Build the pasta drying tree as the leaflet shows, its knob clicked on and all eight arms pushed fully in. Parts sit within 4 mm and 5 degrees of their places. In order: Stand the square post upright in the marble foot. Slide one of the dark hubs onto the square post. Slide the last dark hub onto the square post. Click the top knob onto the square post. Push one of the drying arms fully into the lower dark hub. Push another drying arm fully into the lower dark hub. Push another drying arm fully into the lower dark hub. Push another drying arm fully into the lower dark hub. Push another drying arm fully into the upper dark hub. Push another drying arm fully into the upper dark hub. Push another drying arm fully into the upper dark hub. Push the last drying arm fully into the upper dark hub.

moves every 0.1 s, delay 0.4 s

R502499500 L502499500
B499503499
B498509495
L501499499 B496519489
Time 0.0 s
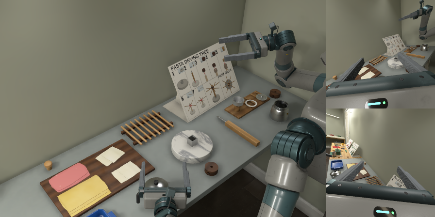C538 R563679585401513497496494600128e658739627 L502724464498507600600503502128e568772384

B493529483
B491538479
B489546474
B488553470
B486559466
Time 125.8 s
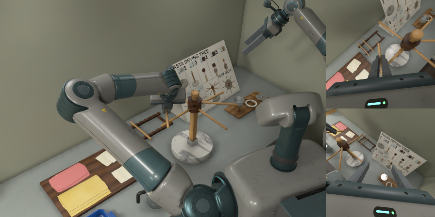C538 R592687602441579517529500596085e678681538 L510721532499586551600501501009e446641448

L521503494
hold
hold
hold
hold
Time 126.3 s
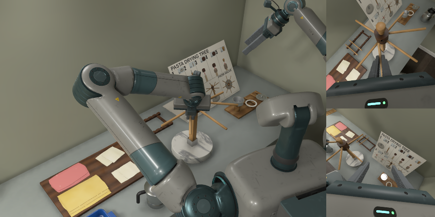C538 R592687603441579517529501596085e678681538 L531722524504586551600501492009e456636456

hold
hold
L500499504
L500498510499500501500
L501498513
L501498514
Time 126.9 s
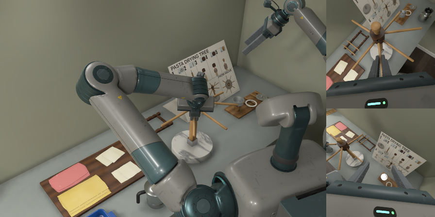C538 R592687602441579517529500596085e678681538 L532722524504586551600500491009e456636456

L501499514499500500500
L501498515
L500498515
L501498512499500500500
L500499505500501500500
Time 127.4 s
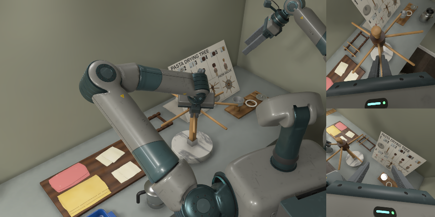C538 R592687603441579517529500596085e678681538 L533722529504587550600501491009e458636459

L500500498502501500500
L499501494
L499501493503500499500e498499497
L499500494e499499498
L499500496
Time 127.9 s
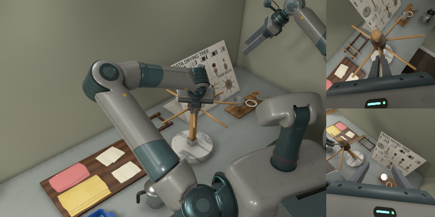C538 R592687602441579517529500596085e678681538 L533721534504588548600501491009e459638462

hold
hold
hold
hold
L499499499500500500512
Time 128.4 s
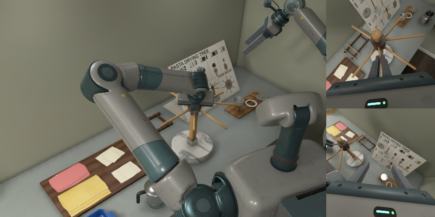C538 R592687602441579517529500596085e678681538 L533722532505586551600500491009e458637460

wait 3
L500499498
hold
hold
L499489496
L498479494500500500497
L496471494501499500500
L492472497501498500500
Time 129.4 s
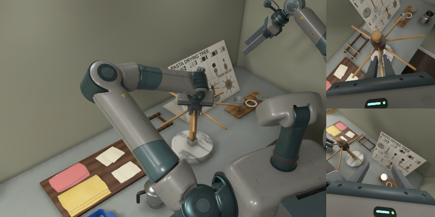C538 R592687602441579517529500596085e678681538 L533722532505586551600500491021e458637460

L484480506501495501500
L475491515501493501500e496501496
L465505526501490501500e495508502
L459516533501488500500e494515508
L456527536502486500500e494521514
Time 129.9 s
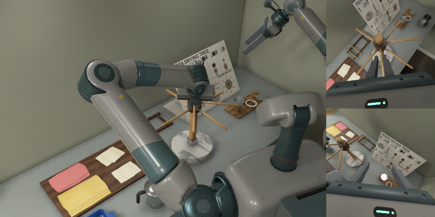C538 R592687602441579517529500596085e678681538 L531713531504586551600500492018e457634456

L456533537502485501500e495524518
L457537536503485501500e497526521
L459539535503485501500e499527522
L460541533503485501500
L461543532503485501500
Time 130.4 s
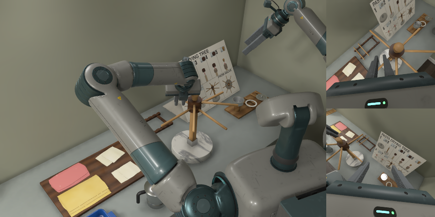C538 R592687603441579517529500596085e678681538 L516718544495585552600501508018e455637457

L462544532503486501500
L462545531503486501500e504533525
L463546530503486501500
L463546529503486501500
L464548528503486501500
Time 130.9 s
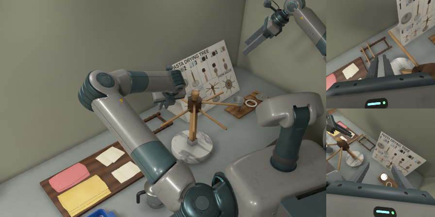C538 R592687602441579517529500596085e678681538 L499736559482584552595501530018e454649465

L464548527503486501500e509540524
L466548525503486501500e511539523
L469544522503487501500e512539522
L475536517502490500500e509535517
L482526512502493500500e505532512
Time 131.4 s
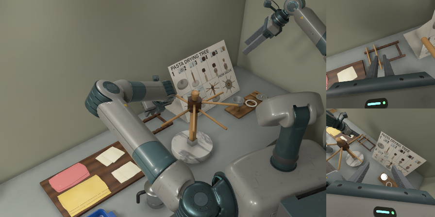C538 R592687603441579517529500596085e678681538 L483756572471582550587501549018e456663475

L490515507501496500500
L496506502
hold
hold
hold
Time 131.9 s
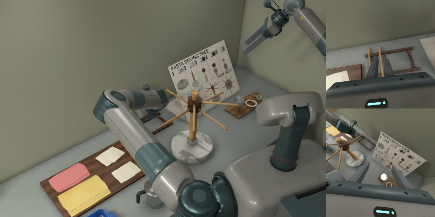C538 R592687603441579517529500596085e678681538 L472772581463581546578500562018e459678482

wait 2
L495509503
L492518506501499500500
L491526507
L494526505
L497523502
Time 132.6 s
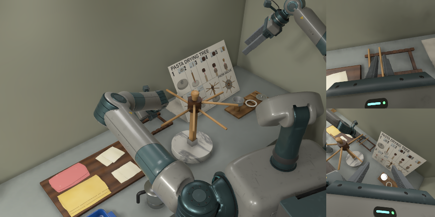C538 R592687603441579517529500596085e678681538 L471773581462580546578500563018e459680483

L499519499
L500513498
hold
L499501499
hold
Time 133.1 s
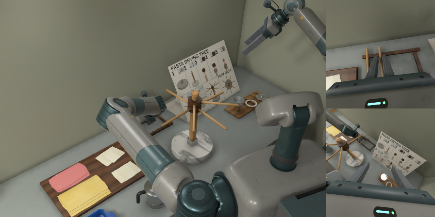C538 R592687603441579517529501596085e678681538 L469782584462580546577500564018e460687485

L499499499500500500482
hold
hold
hold
hold
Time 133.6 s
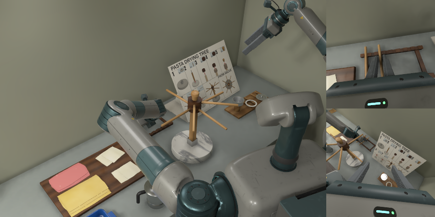C538 R592687603441579517529500596085e679681538 L469786584462580546577500564018e461690485

hold
L500488498
L501475498500502500500e498485497
L504458499500506500500e495473493
L509447500500511499500e492468490
L514440501500514499500e491463486
L517437502500516500500
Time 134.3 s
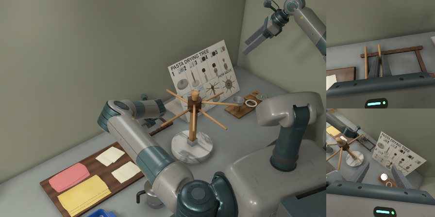C538 R592687603441579517529501596085e678681538 L469785584462580546577500564009e460688485

L520436502500516500500
L523436502500516500500
L526437502500515500500e501469490
L529439502500514500500e505470492
L534442503500513500500e509473496
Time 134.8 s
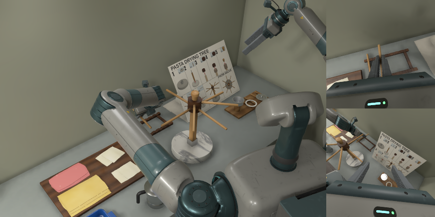C538 R592687602441579517529501596085e678681538 L473764584469580552586500551009e457675480

L539445503500513500500e512476499
L545450503500513499500e515479503
L550455503500513499500e519481506
L555464503500513500500
L561472503500513500500
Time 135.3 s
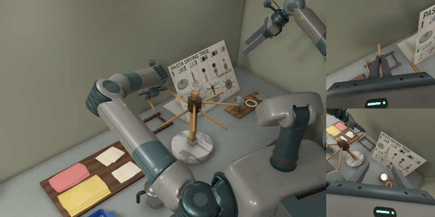C538 R592687602441579517529500596085e678681538 L486736586482580557596500530009e458659475

L564483502500513500500
L566492501500513500500
L564501500501512500500
L560506499501512499500e526504518
L549508498501510499500
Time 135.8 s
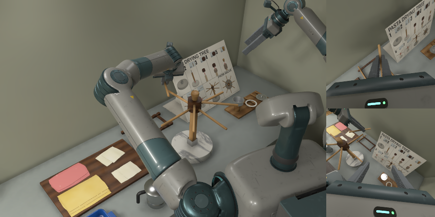C538 R592687602441579517529500596085e678681538 L506720588492580559599500513009e465652477

L536507497500508499500
L520504497
hold
hold
hold
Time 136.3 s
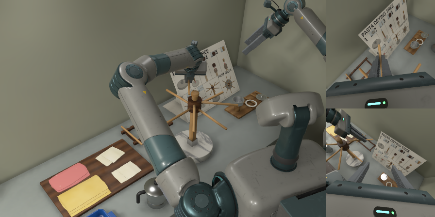C538 R592687603441579517529500596085e678681538 L532720588503580560600500495009e475652484

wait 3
L500499494
L500499489500501501500
L500499486
L499498486501501500500
L499498486
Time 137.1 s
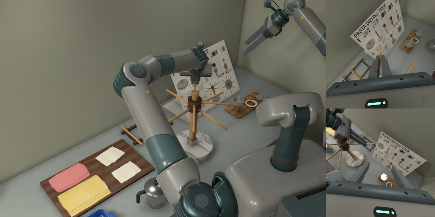C538 R592687602441579517529500596085e678681538 L538722588505580560600500491009e477653485

L498498486
L498498485501500500500
L498498485
L498499485501499500500
L497498487
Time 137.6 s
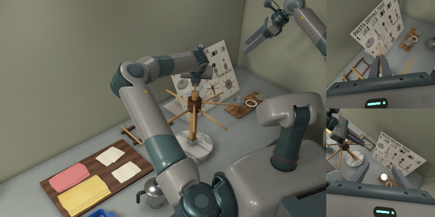C538 R592687602441579517529501596085e678681538 L538721584506580560600500490009e475651483

L498499494
L499500500499500500500
L500502503497500500500
L500502505
L500501503
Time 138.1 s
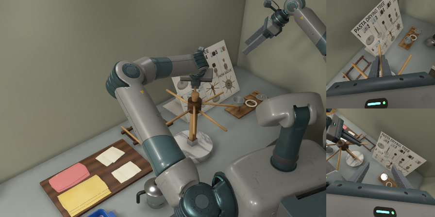C538 R592687602441579517529501596085e678681538 L537721578505579561600500491009e472649480

hold
hold
hold
hold
L499499499500500500512
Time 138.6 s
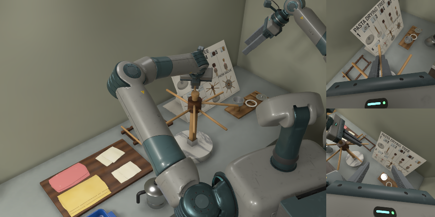C538 R592687603441579517529501596085e678681538 L537722580505580559600500491009e473650481

hold
hold
L500499498
hold
hold
L499488495
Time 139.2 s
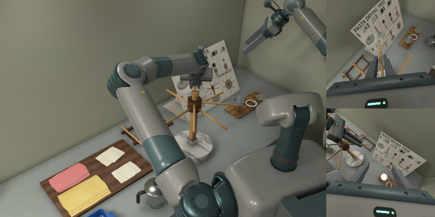C538 R592687603441579517529500596085e678681538 L537722580505580559600500491021e473650481

L498476492500500500497
L493468489500498500500e498483489
L486469487500496500500
L472479486500493500500
L457491485500491500500
L444506486500488500500
L437518487500486500500e472507483
